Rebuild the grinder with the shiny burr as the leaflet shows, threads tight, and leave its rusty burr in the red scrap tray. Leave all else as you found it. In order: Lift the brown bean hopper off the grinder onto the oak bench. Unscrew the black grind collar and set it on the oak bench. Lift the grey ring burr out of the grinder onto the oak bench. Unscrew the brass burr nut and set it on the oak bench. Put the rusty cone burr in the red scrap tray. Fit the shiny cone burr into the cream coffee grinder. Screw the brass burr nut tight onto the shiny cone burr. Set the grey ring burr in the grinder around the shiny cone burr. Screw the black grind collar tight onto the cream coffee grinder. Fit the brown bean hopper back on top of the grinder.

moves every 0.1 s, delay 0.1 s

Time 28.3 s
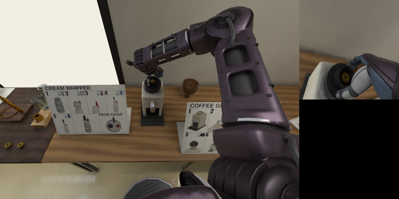C551 R504611368500600500555500583064t512501604i520578605m505579605r491534556l482533550e545535322 E478551

Rt500506500i500495500m500495500
Rt500506500i500495500m500495500
Rt501500500i500495500m500495500
Ri501500500m500495500
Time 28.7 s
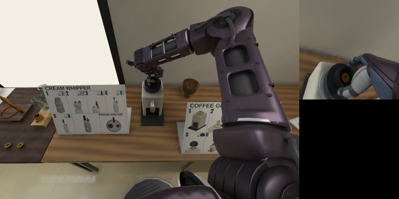C551 R504611368500600500555500583055t513504604i520572605m505571605r491534556l482533550e545535322 E478551

Rt500507500i500497500m500498500
Rt501522498i499491500m500493499r500500498l500500498
Rt502534494i499485499m500487497
R499499499500488500500t502535492i499483498m500485496r500500497e507497498
R499500499500467500500t503535492i498482498m500483496l501500498e529503495
R499499499500451500500r500500498e550518492
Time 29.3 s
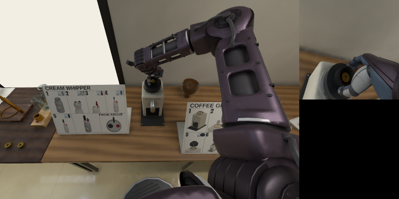C551 R504611368500600500546500589050t512508604i520571605m504571605r492534553l482533548e550534321 E478551

R500499499500444500500r500500498l501500498e559529488
R500499499501445500500i499481497r500500498l500500498
R499499499501446500500
R499499498500449500500t501535491r500500498l500500498
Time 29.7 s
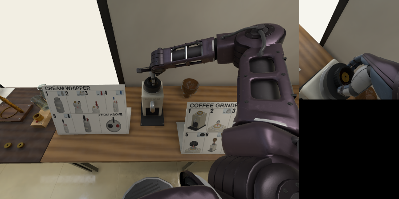C551 R503611368500600499483501598050t514508605i520571605m504571605r492534551l483533546e565542318 E478551

R499499498500454500500
R499499499500459500500e508509497
R500499499501460500500r500501498l500501499
R500499499501459500500
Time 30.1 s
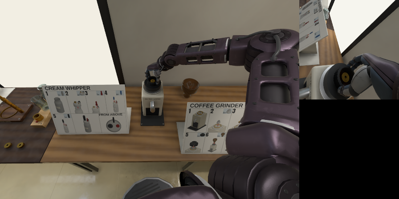C551 R504611368501600499428501569050t513508605i521571605m504571605r492534549l482533544e571543315 E478551

R500499499500458500500
R499499499500453500500
R499499499500447500500
R499499498500455501500
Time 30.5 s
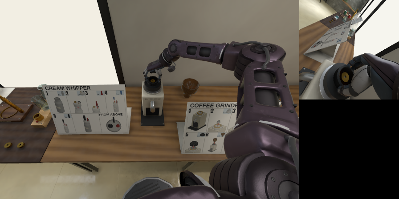C551 R504611368501600500402501518050t514508605i521571605m504571605r492534548l482534543e568552317 E478551

R499499498500469501500t500534491r500501499l500501499
R500499498500479500500
R500499498500483499500e481500506
R500499498500483499500
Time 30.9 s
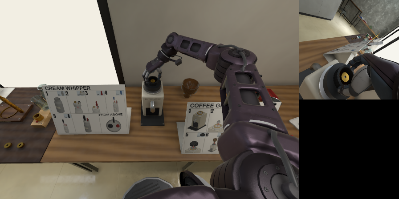C551 R504611368500600500405500467050t513509605i521571605m504571605r492535547l482535542e556557322 E478551

R499500498500483500500e479495505
R499500497500484500500
R500499498500488499500
R500499499
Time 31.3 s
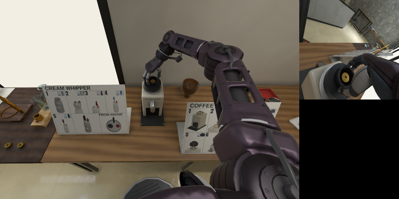C551 R504611368500600500414500450050t512508604i521571605m504571605r492535547l482535542e550556323 E478551

Re494490501
hold
hold
hold
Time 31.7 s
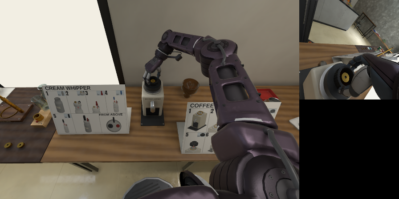C551 R504611368501600500416500445050t512508604i521571605m504571605r492535547l482535542e547553324 E478551

R500499499500501500500t501523496i498488499m501489498r500501500
R500499499500503500500t500505500i499497500m500497500r500501500
R500499498500509500500t500498500i500501500m500501500r500499500e511495498
R500499498500518500500t500497500i500503500m499503500r500499500
R500500499500535500500t501492500i500506500m500506500r500499501l500500501e539494490
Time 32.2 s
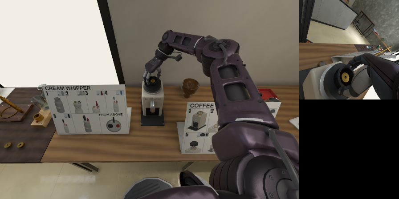C551 R504611368501600500414500450053t511507604i521572605m505572606r492536547l482535542e549552324 E478551

R500499499501549500500t502487499i499512499m500512499r500500503l500499503
R499498499501555500500t501492500i499507500m501507500r500499503l501497503
R499498498501554501500t501497500i499502500m501502500r500499505l500499503
R497498498501546501500t500502500
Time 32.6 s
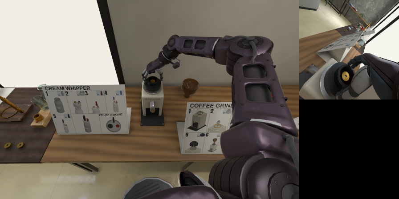C551 R504611368502600500401502515074t512496604i520583605m505583605r492534550l482533545e566545317 E478551

R497498498501536501500t500502500l500500502
R498499498500529501500r500500503l501499504
R500499498500526501500e489474498
R500499498499526500500l500500501e494486498
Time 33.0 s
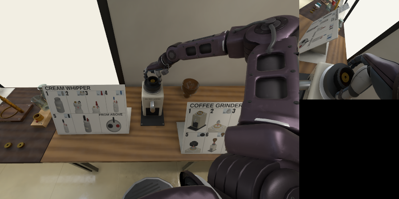C551 R504611368501600500417501556071t513498604i520581605m505581605r492534553l482533548e566535316 E478551

R499500498499529500500l500500501e500500500
R499500499500532500500e505511501
R499499501501533500500e506519503
R499498501501538500500e500523506
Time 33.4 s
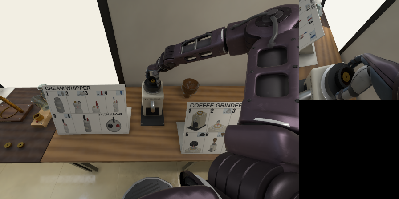C551 R504611367501600499450501586071t513498604i520581605m506581605r492534555l482533550e565535316 E478551

R499498500501548500500e490525510
R499499499501556500500
R499500499501560500500e460501514
R499501499500561500500e444483512
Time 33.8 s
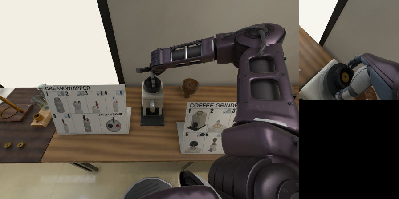C551 R504610368500600499514501599071t513498604i520581605m506581605r492534555l482533550e557541321 E478551

R499500499500561499500e435477508
R500499499500561499500e432477502
R501499499500561499500e430482497
R500497499501550499500e442489494
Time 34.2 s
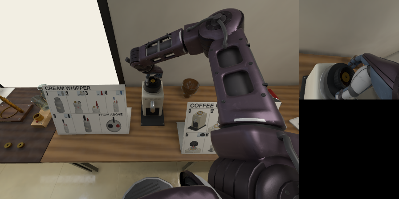C551 R504611367500600499576500565071t513498604i520581605m506581605r492534555l482533550e538535323 E478551

R498497499501528500500
hold
hold
R500499499500500500500
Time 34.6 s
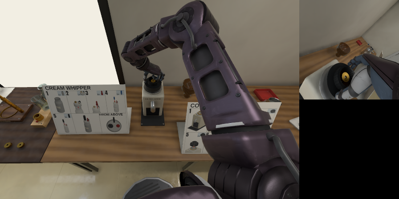C551 R504611367500600500597500524071t513498604i520581605m506581605r492534555l482533550e524532321 E478551

Re496498499
hold
hold
R500499499t500506500i500495500m500496500
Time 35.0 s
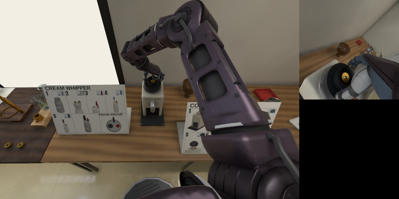C551 R504611367500600500597500524071t513498604i520581605m506581605r492534555l482533550e522532321 E478551

Ri500494500m500495500
Rt500506500i500494500
Rt500506500i500494500m500495500
Rt500506500i500494500m500495500
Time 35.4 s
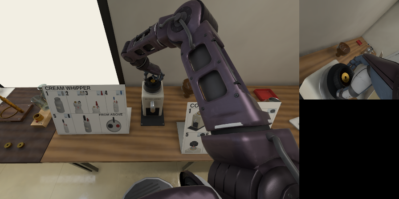C551 R504611368500600500597500524059t513504604i520575605m505576605r492534555l482533550e522532321 E478551

Rt500505500i500495500m500495500
Rt500500501i500499500m500495500
Rt500505500i500497500m500498499
Rt501519499i499491500m500493499r499500499l500500498
Rt502532494i499485499m500487497r500500497
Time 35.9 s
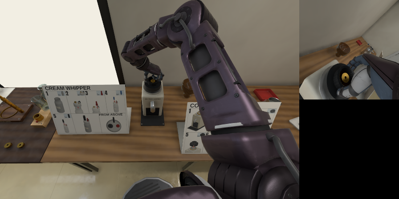C551 R504611368500600500597500524053t513506605i520572605m505572605r492534555l482533550e522532321 E478551

R500499499500498500500t502535492i499483498m499484497l501500498
R500499499500481499500i498482497m499484496l501501498
R500499499500460499500t502534491m500483496r500500498
R500499498500447500500r500500498l500500498e543488499
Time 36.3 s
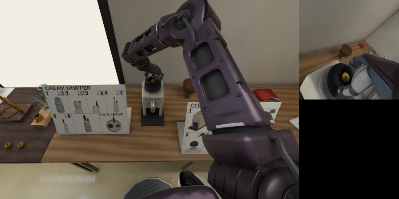C551 R504611368501600500592499540050t513508605i520571605m505571605r492534552l483533547e524531321 E478551

R500499498500444501500r500500498l500500498e560504502
R500499498500444501500e570519501
R499499498500443500500r500500498l500500498e572530497
R499498499500443500500e569538492
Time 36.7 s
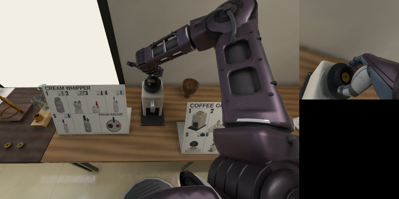C551 R504611367500600499539501592050t514508605i520571605m505571605r492534550l482533545e544530321 E478551

R499498499501444500500e559535488
R500498499501445501500t500534492i499481498r499501499l500501499
R500498498500446500500
R500498498500450500500
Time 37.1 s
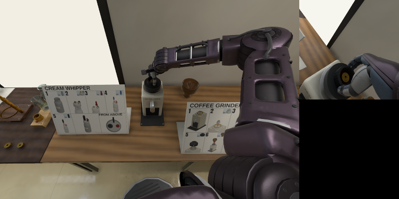C551 R503611367501600499456501590050t513509605i520571605m505572605r492534548l482534544e569543316 E478551

R500498499500457501500
R500498500500461501500r500501499l500501499
R500498500500461500500
R500498500500459500500
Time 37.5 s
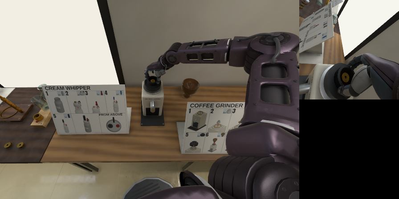C551 R504611368502600500414501551050t513508605i520571605m506572605r491535547l482535543e571546315 E478551

R500498499499457501500
R500498499499451501500
R499498499499451501500
R499498499499462501500
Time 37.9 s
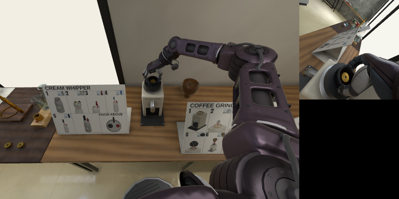C551 R504610368501600500400501499050t513509605i520571605m506572605r492535547l482535543e567553318 E478551

R499498498500475500500
R499498498500482500500
R499498498499484500500
R499499499499484500500e477497507
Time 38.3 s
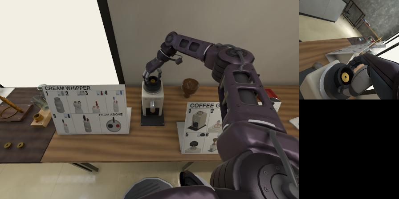C551 R504610367500600500408500462050t513509605i520571605m506572605r492535547l482535543e556557322 E478551

R498500497499483499500e475488506
R499499498500486499500
R499498499501492500500
Re493491501
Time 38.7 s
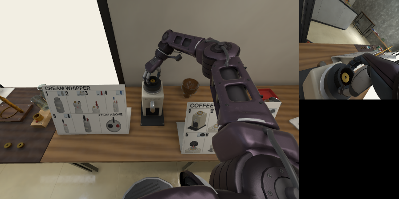C551 R504610367500600500416500446050t512508605i520571605m506571605r492535547l482535543e549554324 E478551

hold
hold
hold
R500499499500501500500t501529494i498485498m500486498r500501500
R500499499500503500500t500513499i499494500m500494500
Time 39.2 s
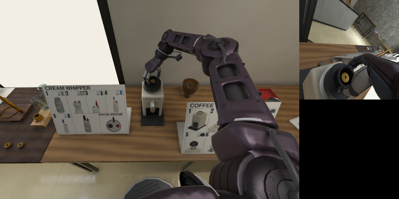C551 R504610368500600500416500445050t513508605i521571605m506571605r492535547l482535543e547552324 E478551

R499498499500509500500t500499500i500501500m500501500r500499500
R499499499500518500500t500497500i500503500m500502500r500499500
R500500499500535499500t501496500i500504500m500504500e539496490
R501499498500549499500t501487499i499512500m500512500r500500503l500499503
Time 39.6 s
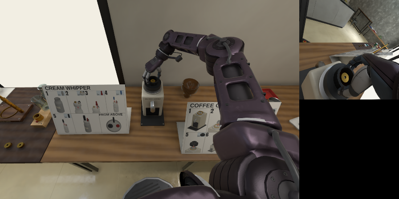C551 R504610368501600500408501461056t512505605i521574605m506574606r492535547l482535543e556550322 E478551

R500497498501555500500t500490500i499509500m499508500r500499503
R499498498501554501500t500495499i499503499m499503499r500499506l500498505
R497499498501546502500t500501500
R497499498500536502500t500502500l500500502e499467494
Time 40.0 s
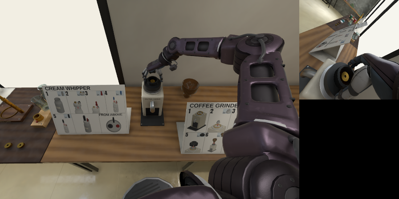C551 R504611368502600500403502524074t513495604i520582606m505582606r492534551l482534546e567545317 E478551

R498499498500529501500t500501500r500500502l501500501
R500499499500526500500t500501500r500500502l501500501e488473498
R500499498499526500500e495488498
R500500498499529500500l500500501e501502500
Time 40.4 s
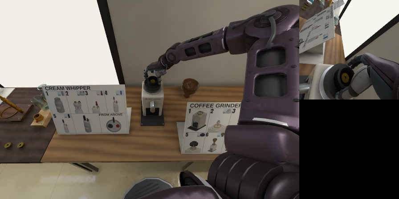C551 R504610368501600500425500566070t513498604i520581605m505581605r492534555l482533549e564531316 E478551

R499499499500532500500l500500501e505511501
R499499501501533500500e505517503
R499499501501538500500e501523506
R499499500501548500500e491526510
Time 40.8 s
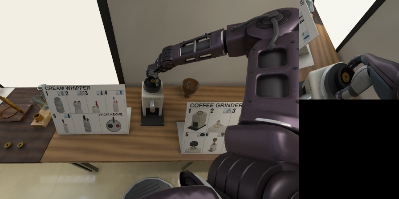C551 R503610367501600499455501589070t513498604i520581605m505581605r492534555l482533550e565535316 E478551

R499499500501556500500
R499500499500560500500e459500514
R499500499500560500500e444483512
R499500498500561499500e435475507
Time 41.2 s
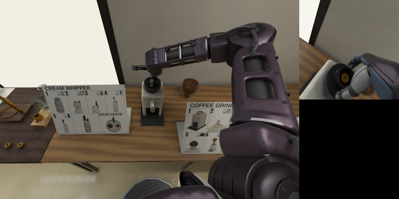C551 R503610368499600499534501594070t513498604i520581605m505581605r492534555l482533550e551539322 E478551

R500499499500561498500e432478502
R501499499500561499500e430483497
R500498499501550500500e442489494
R499497500501529500500
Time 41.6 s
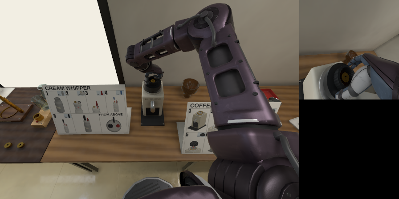C551 R504611367500600499588500548070t513498604i520581605m505581605r492534555l482533550e531533322 E478551

R499497499
hold
hold
hold
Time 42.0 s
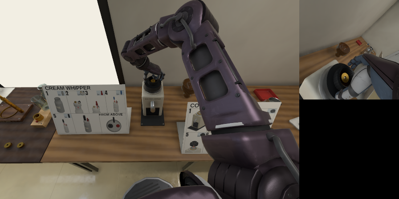C551 R504610368500600500597500524070t513498604i520581605m505581605r492534555l482533550e523532321 E478551

hold
R499499499
R499499499
hold
hold
